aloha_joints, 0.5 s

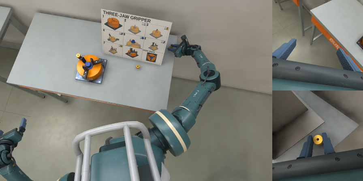R joints 45 75 -86 49 0 37 -100, 468 -633 27, 73 19 -65, 25 -97 0, 25. L joints 10 41 16 122 -135 85 7, 488 384 239, 74 -6 -67, -8 -100 0, 110. Torso joints 492. Base. Camera 108 -102 1079, 22 -14 -97, -56 -83 -1
[0.169, 0.716, 0.272, 2.128, -2.352, 1.486, 0.118, 1.00, 0.779, 1.305, -1.500, 0.849, -0.008, 0.651, -1.751, 0.23, 0.492, 0.000, 0.000, 0.000]

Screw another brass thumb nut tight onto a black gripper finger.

[0.169, 0.716, 0.272, 2.128, -2.352, 1.486, 0.118, 1.00, 1.007, 1.527, -1.496, 1.126, -0.395, 0.638, -1.374, 0.00, 0.492, 0.000, 0.000, 0.000]
